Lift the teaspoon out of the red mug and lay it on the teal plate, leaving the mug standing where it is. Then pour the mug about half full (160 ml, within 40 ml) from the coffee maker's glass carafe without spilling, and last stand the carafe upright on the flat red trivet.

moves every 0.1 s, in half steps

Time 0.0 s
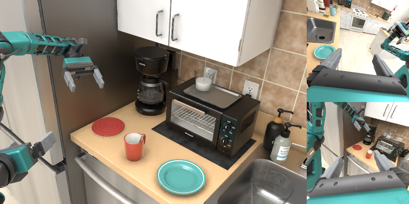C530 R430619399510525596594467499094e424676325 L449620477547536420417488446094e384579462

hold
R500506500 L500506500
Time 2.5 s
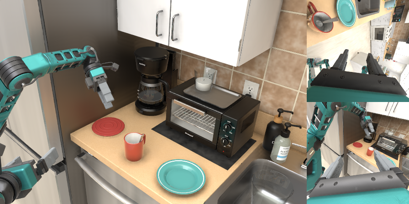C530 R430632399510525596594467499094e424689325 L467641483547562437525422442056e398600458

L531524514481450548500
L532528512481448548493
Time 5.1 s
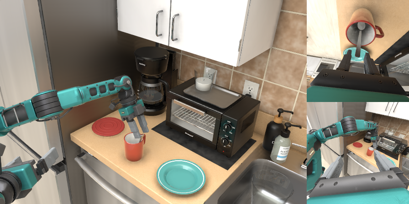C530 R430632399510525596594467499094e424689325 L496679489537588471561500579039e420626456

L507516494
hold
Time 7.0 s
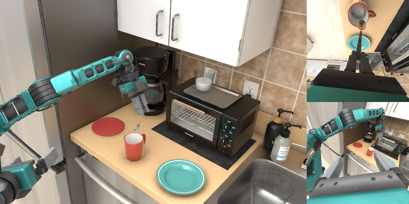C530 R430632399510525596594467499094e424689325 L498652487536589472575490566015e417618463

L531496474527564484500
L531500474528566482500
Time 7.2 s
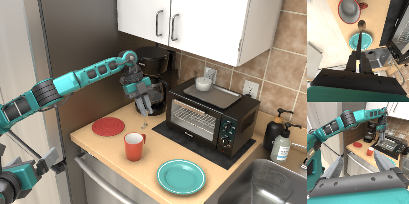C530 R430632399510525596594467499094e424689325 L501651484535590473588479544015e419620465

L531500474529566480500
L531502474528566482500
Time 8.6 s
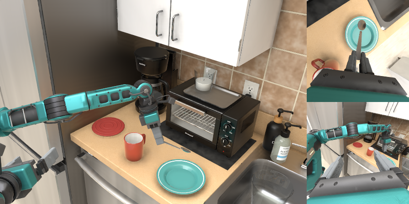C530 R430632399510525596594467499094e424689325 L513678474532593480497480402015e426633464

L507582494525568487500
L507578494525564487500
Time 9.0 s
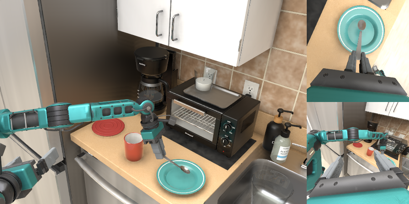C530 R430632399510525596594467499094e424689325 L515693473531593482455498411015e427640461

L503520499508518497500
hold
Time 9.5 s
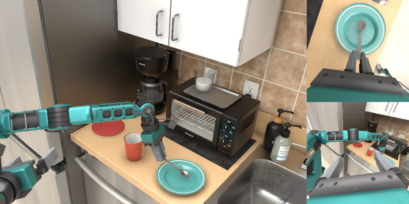C530 R430632399510525596594467499094e424689325 L515695473531593482451500413015e428641461

L500512500
L500526500
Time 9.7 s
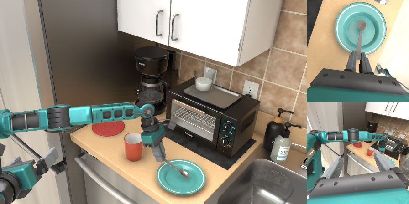C530 R430632399510525596594467499094e424689325 L515697473531593483451500413015e428641461

L497534501500502500500
L496532500
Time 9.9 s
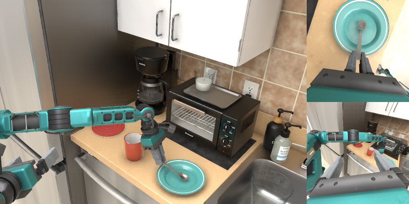C530 R430632399510525596594467499094e424689325 L515701473531593482450500413015e428643460

L495528502
L495522502
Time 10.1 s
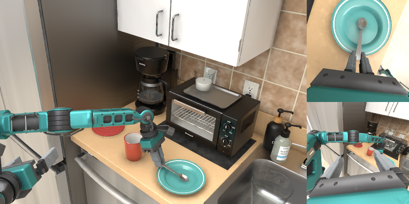C530 R430632399510525596594467499094e424689325 L514703474531593482450500413015e428643459

L496512500
L498504499
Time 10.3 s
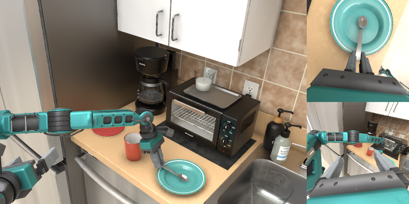C530 R430632399510525596594467499094e424689325 L514704473531593482450500413015e428644459

hold
hold
L499500502500500500516
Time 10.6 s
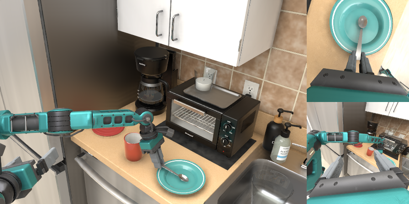C530 R430632399510525596594467499094e424689325 L514704473531593482450500413015e428644459

hold
hold
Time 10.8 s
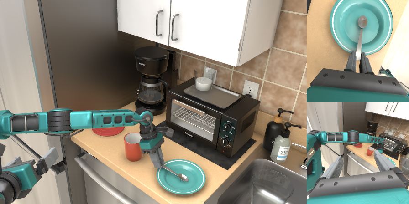C530 R430632399510525596594467499094e424689325 L514704474531593482450500413020e428644459

hold
hold
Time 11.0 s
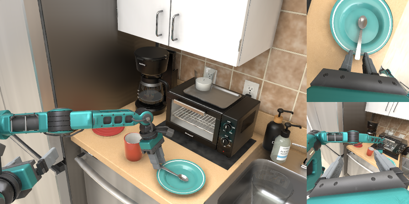C530 R430632399510525596594467499094e424689325 L514704474531593482450500413031e428644459

hold
L500496500500500500503
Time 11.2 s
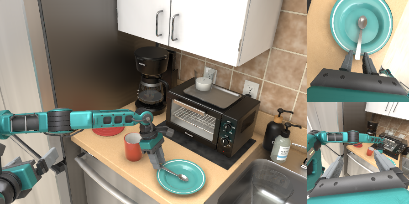C530 R430632399510525596594467499094e424689325 L514704474531593482450500413031e428644459

L500476500
L497450501500500500506
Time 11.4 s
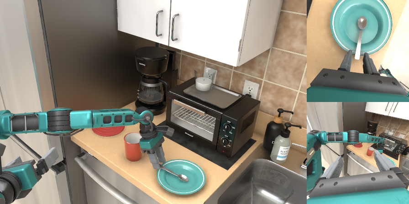C530 R431632399510525596594467499094e424689325 L514702474531593482450500413034e428643459

L497428503
L497418503
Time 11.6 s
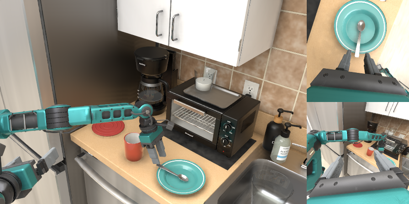C530 R430632399510525596594467499094e424689325 L513694474531593482450500413040e427639459

L497432503
L497454501
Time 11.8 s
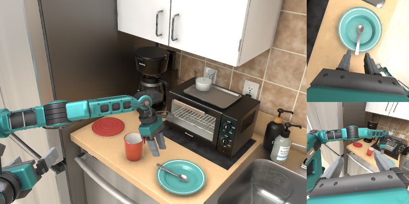C530 R430632399510525596594467499094e424689325 L513686474531593482450500413040e426636460

L497478501
L499494502500500500503
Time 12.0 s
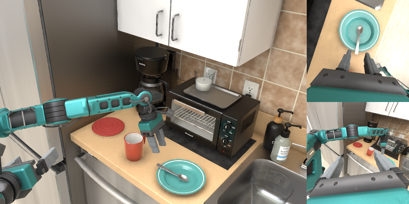C530 R430632399510525596594467499094e424689325 L513683474531593482450500413040e426635461

hold
hold
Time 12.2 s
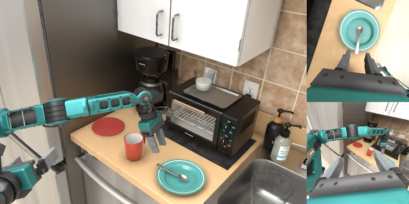C530 R430632399510525596594467499094e424689325 L513683474531593482450500413043e426635461

hold
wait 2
Le503514493
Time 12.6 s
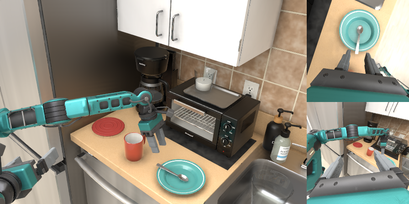C530 R430632399510525596594467499094e424689325 L513683474531593482450500413043e426635461

Le506524487
Le507526488
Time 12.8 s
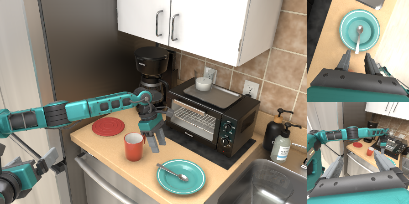C530 R430632399510525596594467499094e424689325 L513683474531593482450500413043e426638459

Le506526492
Le507528494
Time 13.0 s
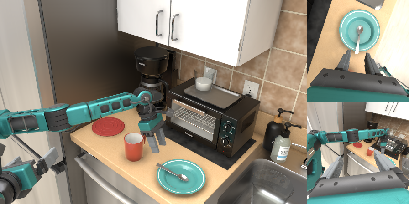C530 R430632399510525596594467499094e424689325 L513683474531593482450500413043e427641458

Le508526497
Le504528495
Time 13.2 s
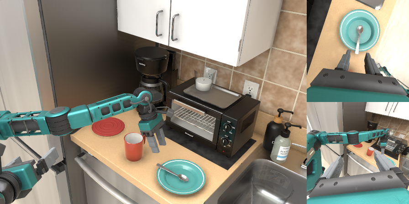C530 R430632399510525596594467499094e424689325 L513683474531593482450500413043e428644458

Le505530498
L500500500e507528503
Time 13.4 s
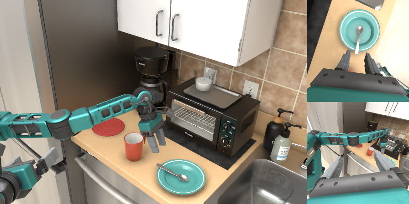C530 R430632399510525596594467499094e424689325 L513683474531593482450500413043e428647458

Le505526504
Le506526507
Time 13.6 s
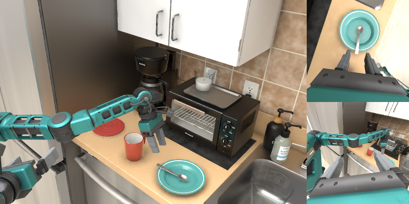C530 R430632399510525596594467499094e424689325 L513683474531593482450500413043e429650458

Le507526510
Le503526508
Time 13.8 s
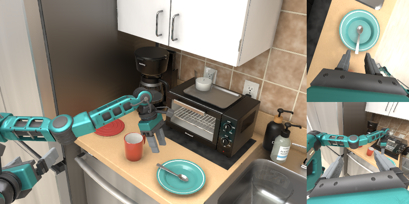C530 R430632399510525596594467499094e424689325 L513683474531593482450500413043e430653459

Le504526511
Le503524512
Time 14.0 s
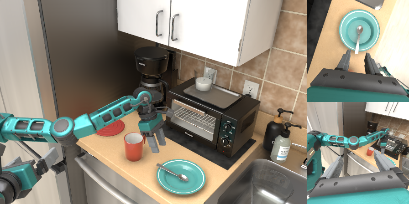C530 R430632399510525596594467499094e424689325 L513683474531593482450500413043e430656460

L498498504500498500500e503522512
L494486519501490498500e500516504
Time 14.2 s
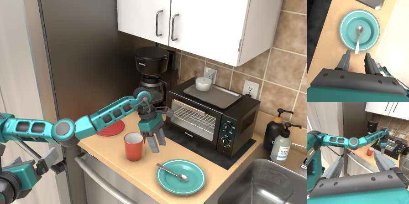C530 R430632399510525596594467499094e424689325 L512683475531593483451500413043e430658461

L485472539504480495500e501512494
L476458559508470492500e498510486
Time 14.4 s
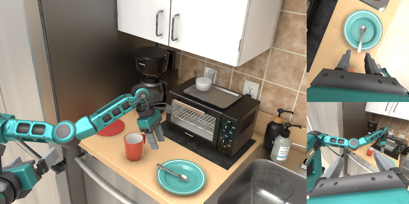C530 R431632399510525596594467499094e424689325 L511680479534593486457502410043e430660461

L471450575509464491500
L472448584509460489500
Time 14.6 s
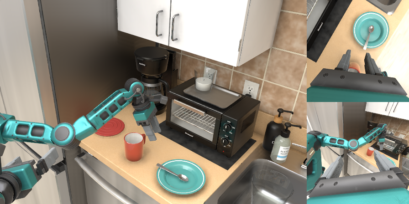C530 R430632399510525596594467499094e424689325 L508675487539592494470507405043e430660460

L473448586507458488500
L476454590508458486500
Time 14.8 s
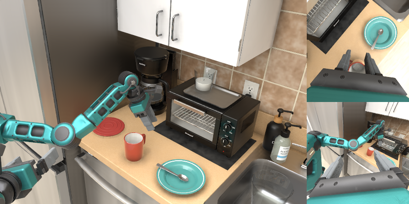C530 R430632399510525596594467499094e424689325 L505669496543590504486511402043e430660460

L480456594507458484500
L485464598507456479500
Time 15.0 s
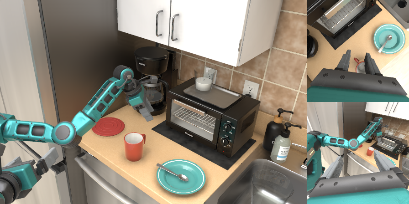C530 R430632399510525596594467499094e424689325 L503664507548587514503514401043e431660462

L490470601508456477500
L498480604506456476500
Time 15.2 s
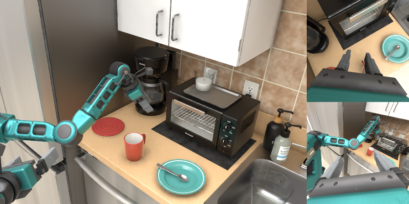C530 R430632399510525596594467499094e424689325 L501661518552582524521515403043e431660464

L506488605506456472500
L513498604505458469500
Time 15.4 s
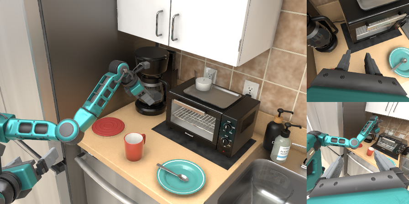C530 R430632399510525596594467499094e424689325 L502659530555576535539514409043e431661468

L518506602505460469500
L524514598503462469500
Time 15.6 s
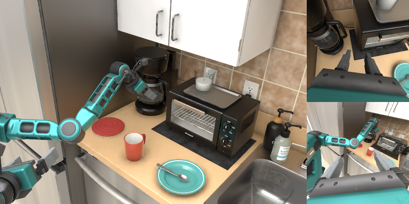C530 R430632399510525596594467499094e424689325 L504659541557569545554510416043e431663472

L528520595504464467500
L531524593504468467500
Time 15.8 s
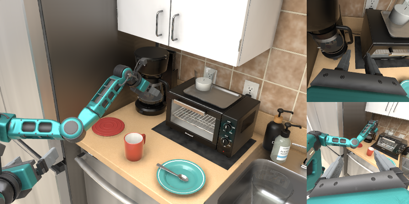C530 R430632399510525596594467499094e424689325 L507661552558561554566503425043e431665477

L532524586503472469500
L525520566503480473500
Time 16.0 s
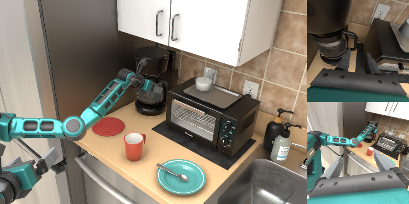C530 R430632399510525596594467499094e424689325 L511664562559553561574495433043e431667482

L516514542504488482500
L509508519501494492500
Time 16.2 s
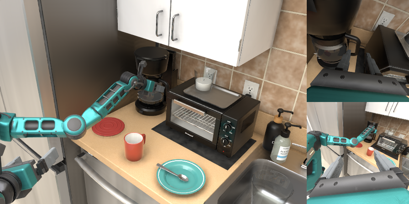C530 R430632399510525596594467499094e424689325 L512666567559548565577490437043e430668485

hold
hold
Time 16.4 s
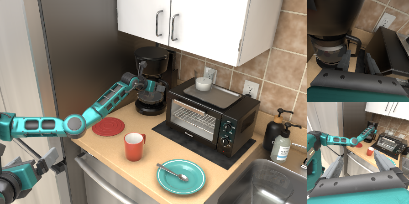C530 R430632399510525596594467499094e424689325 L513666568559547565577490437043e430668486

hold
Le498508505
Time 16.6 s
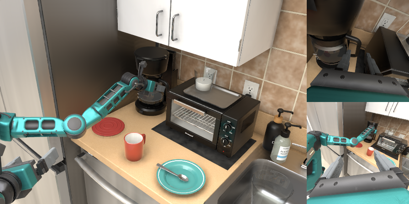C530 R430632399510525596594467499094e424689325 L513666568559547565577489437043e430668486

Le495516515
L499500502e492522523
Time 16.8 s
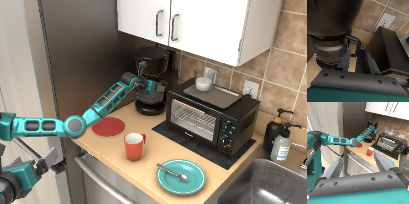C530 R430632399510525596594467499094e424689325 L513666568559547565577490437043e430670488

Le490524528
L500500500500500500500e489522530
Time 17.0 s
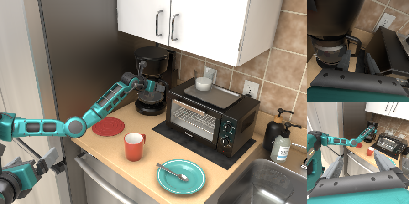C530 R430632399510525596594467499094e424689325 L513666568559548565577490437043e429672491

Le489518530
Le489516530
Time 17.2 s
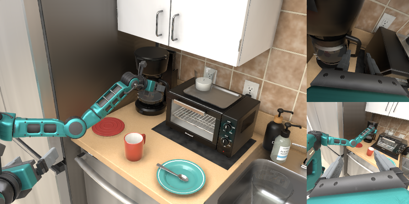C530 R430632399510525596594467499094e424689325 L513666568559547565577490438043e428674494

Le487514534
Le485512533
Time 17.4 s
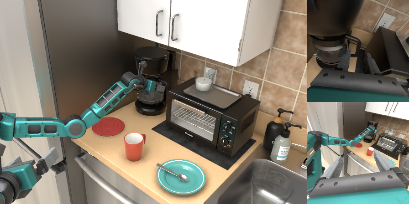C530 R430632399510525596594467499094e424689325 L513666568559547565577490438043e426676498

L500500500e485508533
Le491504520
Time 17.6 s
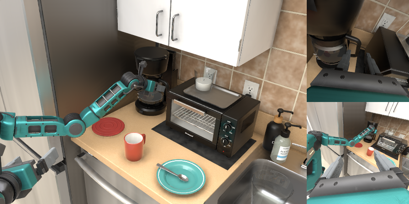C530 R430632399510525596594467499094e424689325 L513666568559547565577490438043e425677501

L500502500
hold
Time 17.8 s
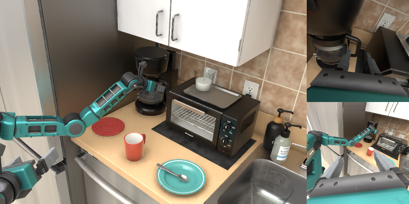C530 R430632399510525596594467499094e424689325 L513666568559547565577490437043e424677502

hold
L502500501501500498500
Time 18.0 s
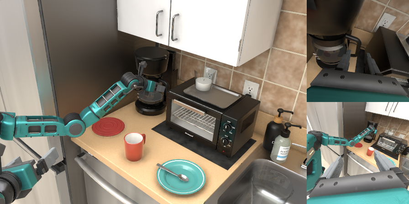C530 R430632399510525596594467499094e424689325 L513666568559547565577489437043e424677502

L508504506507502494500
L514510513513504490500e498522490
